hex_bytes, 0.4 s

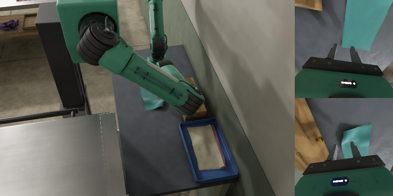R 82 1203 1073, 0 100 0, -98 0 -18, 43. L 54 1213 1253, 0 100 0, -99 0 -17, 43. Base. Camera 2126, 0 75 66, 100 0 0

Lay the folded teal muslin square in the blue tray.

8047F58398008008009D08007FD8348008008009C3800800800
